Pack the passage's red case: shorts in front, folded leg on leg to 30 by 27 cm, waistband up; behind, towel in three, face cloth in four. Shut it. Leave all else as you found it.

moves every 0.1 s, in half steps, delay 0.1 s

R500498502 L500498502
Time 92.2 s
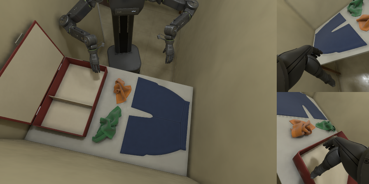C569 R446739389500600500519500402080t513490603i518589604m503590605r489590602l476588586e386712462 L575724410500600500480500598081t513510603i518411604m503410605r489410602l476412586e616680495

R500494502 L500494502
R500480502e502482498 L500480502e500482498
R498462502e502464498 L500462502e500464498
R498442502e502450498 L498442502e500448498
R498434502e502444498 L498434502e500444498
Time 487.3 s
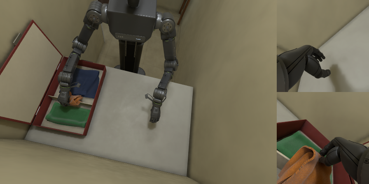C569 R402747313495597478481477404001t508530604i518542605m506546607r489539603l476540592e413720420 L549745295498598483510517598036t512485604i518436605m504436605r490436602l477434592e585720392

R493512465506500499500
R493512461508500499500
R492512459508500499500
R492512457510500498500
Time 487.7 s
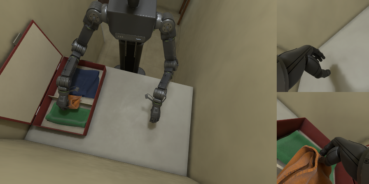C569 R401749307497598481481481404001t508530604i518542605m506546607r489539603l476540592e413719413 L549745295498598483510517598036t512485604i518436605m504436605r490436602l477434592e585720392

R491512455510500498500
R491512453510500498500
R489514453510500498500
R491514455512500498500
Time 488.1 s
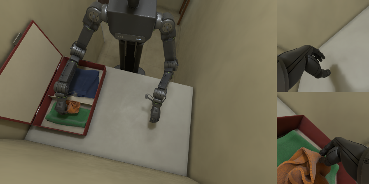C569 R399752299498599487481487403001t508530604i518541605m506546607r489539603l476540592e414716403 L549745295499598483510517598036t512485604i518436605m504436605r490436602l477434592e585720392

R492514457514500497500
R493516461514500497500
R493516465514500499500
R494518469512500500500
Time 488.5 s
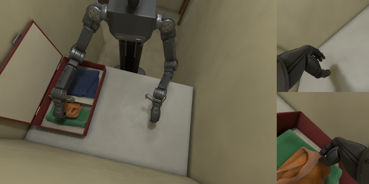C569 R398755292500600495481495402001t508530604i518541605m506546607r489539603l476540592e416711392 L549745295499598483510517598036t512485604i518436605m504436605r490436602l477434592e585720392

R495518472512500498500
R496518476510500498500
R497516482508502499500
R498512490
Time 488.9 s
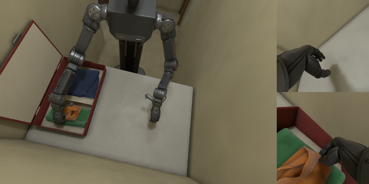C569 R397758288501600501481501402001t508530604i518541605m506545607r489539603l476540592e418705383 L549745295499598483510517598036t512485604i518436605m504436605r490436602l477434592e585720392

R499506496504500501500
R500500500
hold
R502498502500500500500
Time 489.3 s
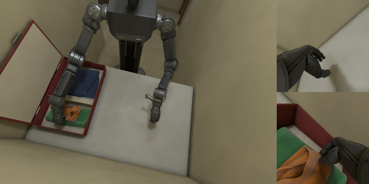C569 R396760287501600504481504402001t508530604i518541605m506545607r489539603l476540592e419702379 L549745295498598483510517598036t512485604i518436605m504436605r490436602l477434592e585720392

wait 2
R500498502
R500502502
R500504500502500500500
R500506500
R502504498
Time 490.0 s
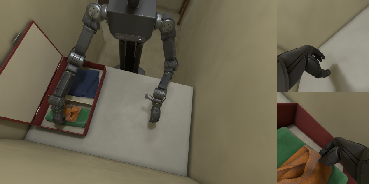C569 R396760286501600504481504402001t508530604i518541605m506545607r489539603l476540592e420702379 L549745295498598483510517598036t512485604i518436605m504436605r490436602l477434592e585720392

R502504500
R502502500
hold
hold
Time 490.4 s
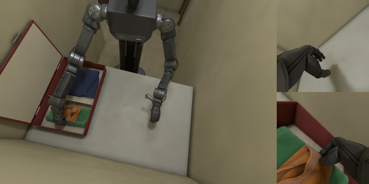C569 R396761286501600504481505402001t508530604i518541605m506545607r489539603l476540592e420701377 L549745295498598483510517598036t512485604i518436605m504436605r490436602l477434592e585720392

hold
Rt509536481i497480489
Rt507525489i498490495m498493495r499506501l498506501
R500498502t505502499i500510501m498511500r499517501l498518502
R500498500t505483501i500524500m498523500r499523500l499524501
Rt506478501m499519499r501522499l502522499
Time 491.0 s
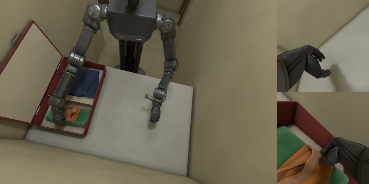C569 R396761286501600504481505402007t508530604i518548606m504552607r488550603l474551594e420700377 L549745295498598483510517598036t512485604i518436605m504436605r490436602l477434592e585720392

Rt504478500i499520498m500513498r501513499
R500498502i500508499m500504498r501507499l502507498
Rt500498500i500502500
R500498500t499503500
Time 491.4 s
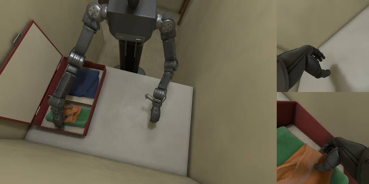C569 R396761285501600504481505402049t514507604i518569605m503568605r489567602l477569592e420700376 L549745295498598483510517598036t512485604i518436605m504436605r490436602l477434592e585720392

Rm500499500
R500496500
R500496500
R500496500498500502500
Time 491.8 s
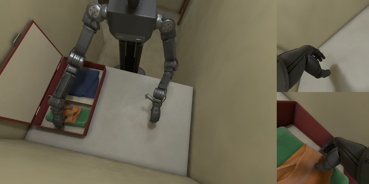C569 R396761285501600504481505402044t513510604i518568605m503567605r490568602l477570591e421699375 L549745295498598483510517598036t512485604i518436605m504436605r490436602l477434592e585720392

hold
hold
R502496502
hold
hold
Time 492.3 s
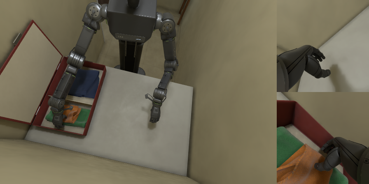C569 R396761284500600504481504402044t513511604i518568605m503567605r490568602l477570591e421699375 L549745295498598483510517598036t512485604i518436605m504436605r490436602l477434592e585720392

hold
hold
R503496504
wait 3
R501486506
R501472506498500500500
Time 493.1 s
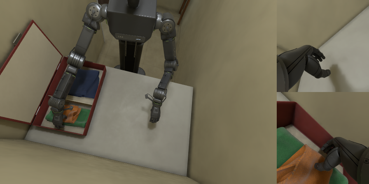C569 R396761284500600504481504402044t513511604i518568605m503567605r490568602l477570591e421699375 L549745295498598483510517598036t512485604i518436605m504436605r490436602l477434592e585720392

R501458506496500499500
R501450508494500499500
R501444508494500499500
R502442512494500501500
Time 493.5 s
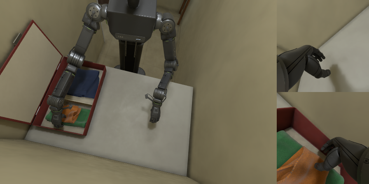C569 R396756285501600502481502402044t513511604i518568605m503567605r490568602l477570591e419701378 L549745295498598483510517598036t512485604i518436605m504436605r490436602l477434592e585720392

R503442516492500501500
R504444524492500501500
R504446530492500501500
R506450533492500501500
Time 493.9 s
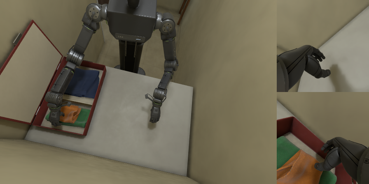C569 R396747287500600498481498402044t513511604i518568605m503567605r490568602l477570591e416704384 L549745295498598483510517598036t512485604i518436605m504436605r490436602l477434592e585720392

R504456534494500501500
R506464531494500501500
R504476522
R503488514
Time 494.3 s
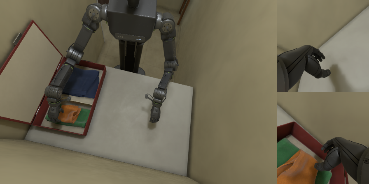C569 R397739291499600494480494402044t513511604i518568605m503567605r490568602l477570591e413707390 L549745295498598483510517598036t512485604i518436605m504436605r490436602l477434592e585720392

R501494506
hold
hold
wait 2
R513496514498500500500
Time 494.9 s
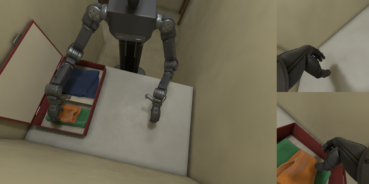C569 R397738293499600493481493402044t513511604i518568605m503567605r490568602l477570591e412708392 L549745295498598483510517598036t512485604i518436605m504436605r490436602l477434592e585720392

R526494528496502501500
R540490541492502501500
R551488551490502502500
R558488558488502502500
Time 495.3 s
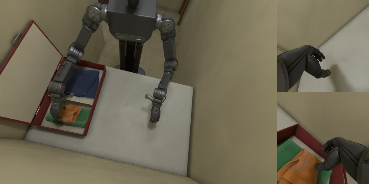C569 R401737297498600491480490403044t513511604i518568605m503567605r490568602l477570591e412711396 L549745295498598483510517598036t512485604i518436605m504436605r490436602l477434592e585720392

R563488563488502502500
R565486565488504500500
R566486567488504500500
R563486563490504502500
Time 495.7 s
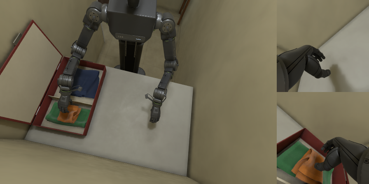C569 R411735306496599484478483404044t513511604i518568605m503567605r490568602l477570591e414717406 L549745295498598483510517598036t512485604i518436605m504436605r490436602l477434592e585720392

R560488560490502502500
R553490553490502502500
R545492546492502501500
R530494531
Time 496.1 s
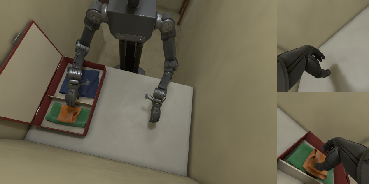C569 R420733315495597478477477405044t513511604i518568605m503567605r490568602l477570591e418722416 L550745295498598483510517598036t512485604i518436605m504436605r490436602l477434592e585720392

R516496517
hold
hold
hold
hold
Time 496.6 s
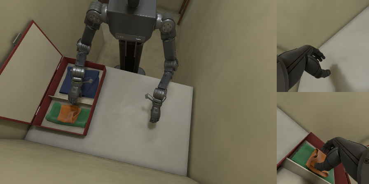C569 R423733318494597477476476406044t513511604i518568605m503567605r490568602l477570591e419723419 L549745295498598483510517598036t512485604i518436605m504436605r490436602l477434592e585720392

hold
R500500502
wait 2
R509500506498498500500 L494480499496502501500t500495500i500505500m500504500r500505500l500505500
R519500513498496500500 L485460499492506501500l500509500
R528502517496494499500 L479442496490508502500t500495500i500505500m500504500l500504500
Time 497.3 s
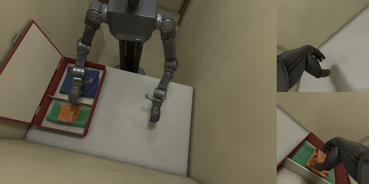C569 R423733318494597477477476406044t513511604i518568605m503567605r490568602l477570591e419723420 L549744295498598482511518598035t513484604i518437605m504437605r490437602l477435592e585720392

R533502522496492499500 L475432495488510502500t500496500i500505500m500504500r500504500l500504500
R537502523496492499500 L471426495487512505500t500496500i500504500m500504500r500504500l500503500
R539502525496492501500 L466420494485512505500i500503500m500504500
R544502526496492501500 L462414493483514505500t500493499i500504499m500501500
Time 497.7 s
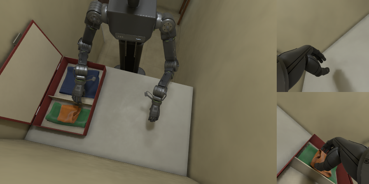C569 R429734321496597474481474405044t513511604i518568605m503567605r490568602l477570591e421724423 L545733293495597475516525596022t513478604i518444605m504443605r490443602l476442592e585719390

R546502530496490501500 L458410492483514505500t500499500i500501500m500501500
R549502531496490501500 L456404492483516505500t500495499i500503499m500501500
R551502531496488499500 L452402493481516506500t501489496i500506498m500503499
R553502533494488499500 L449400491481516506500t500502500i500499500m500501500
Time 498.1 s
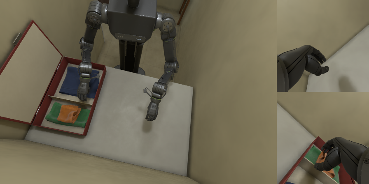C569 R435734325496596472485472405044t513511604i518568605m503567605r490568602l477570591e423725428 L539720292491594468522533592016t513474604i518446605m504445605r490444602l476443592e584717385

R555504534494488499500 L445398490479516506500
R555504534494488501500 L443398490478516504500m500499501
R555504534494488499500 L441398491478518504500t500503501
R556504536494488499500 L437400492476522503500
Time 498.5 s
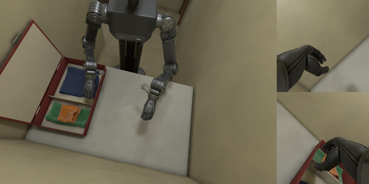C569 R445735330498595468492468405044t513511604i518568605m503567605r490568602l477570591e425726433 L529702290485589458529545584018t513476604i518446605m504445605r490444602l476443592e581714379

R556502536494488499500 L435400492474526501500
R556504536496488501500 L435402492473530497500
R555504534496488501500 L433406492473532497500
R555504534496488499500 L433410492473532495500
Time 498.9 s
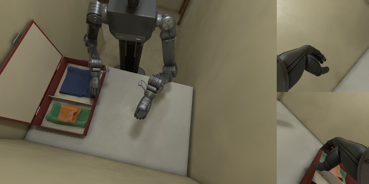C569 R454736336500594466498466406044t513511604i518568605m503567605r490568602l477570591e428727439 L518686288478583448541556572018t513476604i518446605m504445605r490444602l476443592e578709371

R553504533494488499500 L433412492473530497500
R551502533494488499500 L433416492473528497500
R549502531494488501500 L434420494475528497500
R546502530496490501500 L436426494477526496500
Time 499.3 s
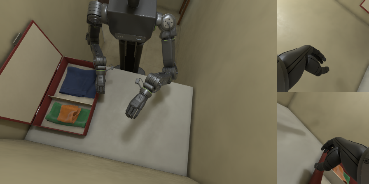C569 R463736340503593463504463407044t513511604i518568605m503567605r490568602l477570591e431727444 L507671286471575441553564555018t513476604i518445605m504445605r490444602l476443592e574702364

R544502528496490499500 L440432495477524496500
R541504525496492499500 L442436495479524498500
R539502523496492499500 L446442496481522497500
R535502522496492501500 L451448497483520497500
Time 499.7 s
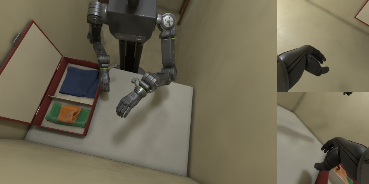C569 R470737344504592461509460409044t513511604i518568605m503567605r490568602l477570591e434727448 L496660284464569437561569539018t513476604i518445605m504445605r490444602l476443592e571695358

R530502521 L457456498483516497500
R521500514498496500500 L469468500488512500500
hold
L494492501
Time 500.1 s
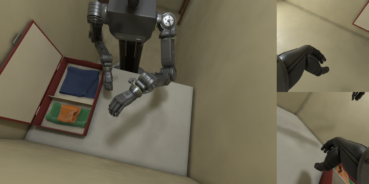C569 R475737347505591459512459410044t513511604i518568605m503567605r490568602l477570591e436727451 L490654284459564435565571528018t513476604i518445605m504445605r490444602l476443592e567690354

hold
L500498502500500500500
hold
B497499499
B487496497
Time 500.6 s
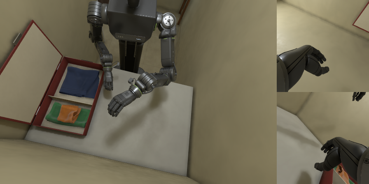C569 R475737347506591459512459410044t513511604i518568605m503567605r490568602l477570591e437727451 L489653283458563435565571527018t513476604i518445605m504445605r490444602l476443592e567689354

B473493493
B460490490
B450487487
B444485486
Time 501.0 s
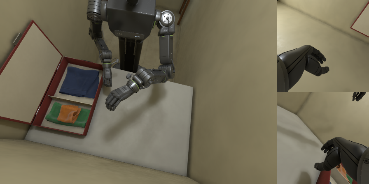C569 R471737357505591460511459409044t513511604i518568605m503567605r490568602l477570591e435727463 L485654293457564436565571526018t513476604i518445605m504445605r490444602l476443592e564689363

B441484485
R500502498 B442484486
B447486487
B456489489
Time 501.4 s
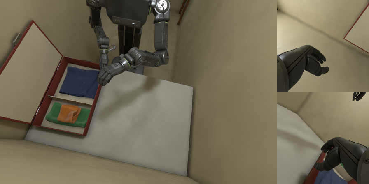C569 R463737385503591459507459409044t513511604i518568605m503567605r490568602l477570591e431727491 L473653321454563438567571523018t513476604i518445605m504445605r490444602l476443592e555689386

B468491491
B481494495
hold
hold
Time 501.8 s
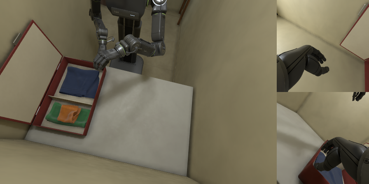C569 R458737402502591459504458409044t513511604i518568605m503567605r490568602l477570591e429727508 L467653338453563439567571521018t513476604i518445605m504445605r490444602l476443592e551689400

hold
hold
hold
hold
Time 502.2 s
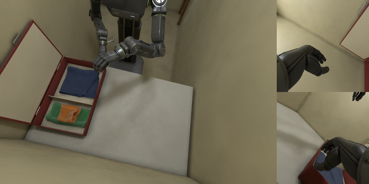C569 R458737400502591459505459409044t513511604i518568605m503567605r490568602l477570591e429727508 L467654335453564439567571522018t513476604i518445605m504445605r490444602l476443592e551689400

hold
hold
hold
hold
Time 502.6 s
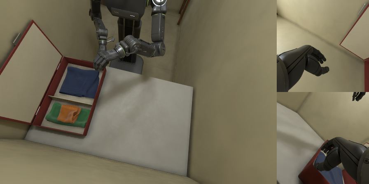C569 R458737401502591459504459409044t513511604i518568605m503567605r490568602l477570591e429727508 L467653336453563439567571522018t513476604i518445605m504445605r490444602l476443592e551689400

hold
R483498497502502500500t500502500i500498500m500499500r500498500l500497500
R465498488506504501500t500507500i500493500m500493500r500493500l500491500
R448498481508504500500t500512500i500488500m500489500r500488500l500487500
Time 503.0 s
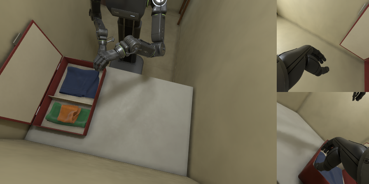C569 R458737401502591459504459409043t513511604i518567605m503567605r490568602l477569591e429727508 L467653337453563439567571522018t513476604i518445605m504445605r490444602l476443592e551689400

R439498477510506500500t500511500i500489500m500489500r500489500l500494500
R430500475510506500500t500508499i500496499m500499500r500495500l500496500
R425500471512508500500t500499500i500498500m500499500l500498500
R421500468514508499500t499500500r500499500
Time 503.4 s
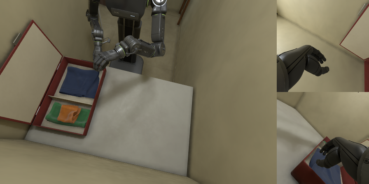C569 R449737398501593464502464407020t513523604i518556605m503557605r490556602l477559591e423726503 L467653336453563439567571522018t513476604i518445605m504445605r490444602l476443592e551689400

R418500465515508501500t501511497i500493499m500495499
R418500463515510501500t500501500i500499500m500498500
R417500461516510501500t500505499i500497499m500499500
R419502458516510501500t501511497i500494498m500497499
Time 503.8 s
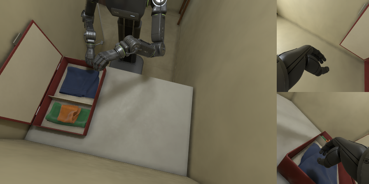C569 R435738392500596472497472404012t513528603i518552605m503555605r490555602l477557591e415725496 L467653336453563439567571522018t513476604i518445605m504445605r490444602l476443592e551689400

R418506456518508501500t500498501i500502500m500500501
R420518452518508499500i500504501m500500501
R421530450520508498500
R426546451518508499500
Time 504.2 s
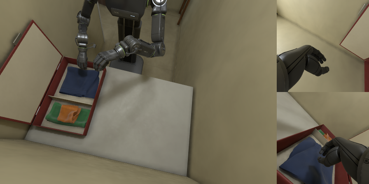C569 R422739385499598482493482402012t513528604i518553605m503554605r490555602l477557591e408723487 L467653336453563439567571522018t513476604i518445605m504445605r490444602l476443592e551689400

R434556453518506499500
R446560463518506501500t500499500
R458560471518504501500
R470560479516504499500
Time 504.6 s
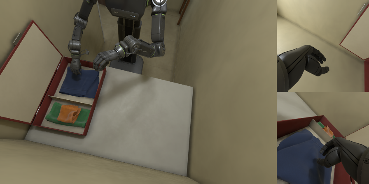C569 R411748378500600493489493401017t513525604i518554605m503554606r490555602l477557591e405721478 L467653336453563439567571522018t513476604i518445605m504445605r490444602l476443592e551689400

R477562486514502499500
R486560492512500500500
R491554496512500500500
R496538499
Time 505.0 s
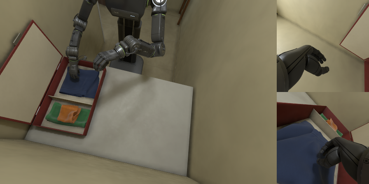C569 R406758375500600502488502401017t513524604i518554605m503554606r490555602l477557591e405720473 L467653336453563439567571522018t513476604i518445605m504445605r490444602l476443592e551689400

hold
hold
R502500502
hold
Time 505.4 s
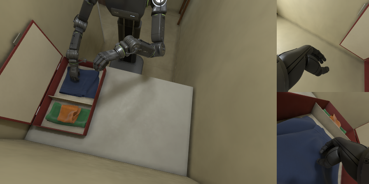C569 R405763375501600505488505401017t513524604i518554605m503554606r490555602l477557591e406720471 L467653336453563439567571522018t513476604i518445605m504445605r490444602l476443592e551689400

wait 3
R502502502
R500508502
R500512502
R500514502
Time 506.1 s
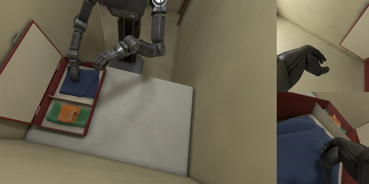C569 R405763375501600505488505401017t513524604i518554605m503554606r490555602l477557591e406720471 L467653336453563439567571522018t513476604i518445605m504445605r490444602l476443592e551689400

R503514504
R503512504
R502508502
R500504502
